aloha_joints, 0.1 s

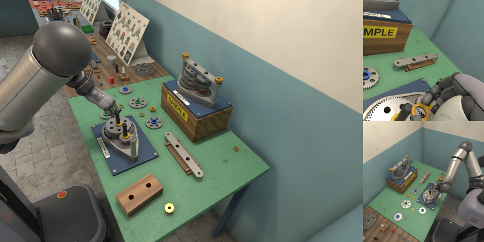R joints 140 24 57 140 90 83 -3, 369 -56 141, 31 19 -93, 42 -91 -4, 11, tips 14 22 91, 15 54 92, 5 37 56, -9 35 50. Torso joints 661. Base. Camera 216 -650 636, 47 58 -67, 83 -55 10
[2.445, 0.414, 1.002, 2.445, 1.567, 1.455, -0.054, 0.13, 0.014, 0.022, 0.091, 0.015, 0.054, 0.092, 0.005, 0.037, 0.056, -0.009, 0.035, 0.050, 0.661, 0.000, 0.000, 0.000]

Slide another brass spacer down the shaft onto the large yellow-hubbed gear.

[2.418, 0.404, 0.969, 2.406, 1.514, 1.432, -0.059, 0.09, 0.014, 0.024, 0.090, 0.015, 0.051, 0.091, 0.005, 0.037, 0.056, -0.009, 0.035, 0.050, 0.661, 0.000, 0.000, 0.000]
